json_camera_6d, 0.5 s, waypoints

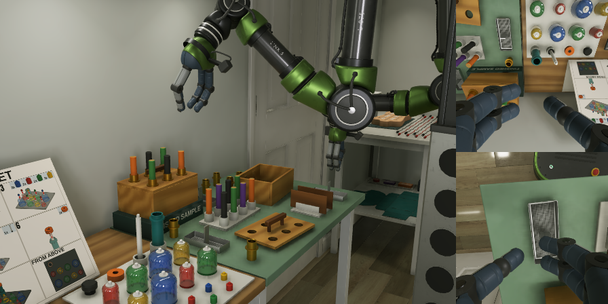R 375 45 1612, 0 97 25, -54 21 -82, 16, tips 0 -17 145, 12 16 147, -12 16 147. L -91 -110 1068, -24 90 36, -62 14 -77, 24, tips 0 21 146, 12 -20 147, -12 -20 147. Base. Camera 554, 0 -97 -25
{"right": {"position": [0.375, 0.045, 1.612], "rotation": [0.844, 0.137, -0.519, -0.537, 0.207, -0.818], "gripper": 0.016, "thumb": [0.000, -0.017, 0.145], "index": [0.012, 0.016, 0.147], "middle": [-0.012, 0.016, 0.147]}, "left": {"position": [-0.091, -0.110, 1.068], "rotation": [0.741, 0.415, -0.527, -0.625, 0.141, -0.768], "gripper": 0.024, "thumb": [0.000, 0.021, 0.146], "index": [0.012, -0.020, 0.147], "middle": [-0.012, -0.020, 0.147]}, "base": [0.000, 0.000, 0.000]}

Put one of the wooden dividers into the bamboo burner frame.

{"right": {"position": [0.377, 0.045, 1.613], "rotation": [0.844, 0.137, -0.519, -0.537, 0.204, -0.819], "gripper": 0.016, "thumb": [0.000, -0.017, 0.145], "index": [0.012, 0.017, 0.147], "middle": [-0.012, 0.017, 0.147]}, "left": {"position": [-0.089, -0.111, 1.069], "rotation": [0.741, 0.415, -0.528, -0.624, 0.138, -0.769], "gripper": 0.024, "thumb": [0.000, 0.021, 0.146], "index": [0.012, -0.021, 0.147], "middle": [-0.012, -0.021, 0.147]}, "base": [-0.010, 0.053, -0.006]}
